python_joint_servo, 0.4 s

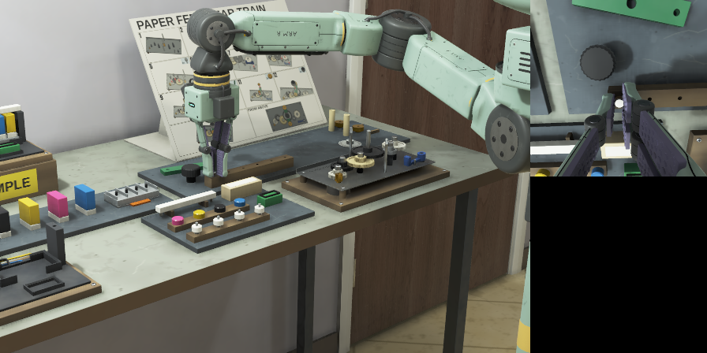R joints 18 103 -85 90 -76 95 76, 704 260 47, -1 0 -100, -5 -100 0, 8. Torso joints 552. Base. Camera -505 1156 570, 72 -61 -34, -64 -77 1
arm.servo_j([0.312, 1.802, -1.489, 1.573, -1.332, 1.650, 1.328])
arm.gripper.move(0.008)
torso.move(0.552)
base.move(0.000, 0.000, 0.000)

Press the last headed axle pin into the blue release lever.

arm.servo_j([0.335, 1.858, -1.431, 1.563, -1.275, 1.707, 1.300])
arm.gripper.move(0.000)
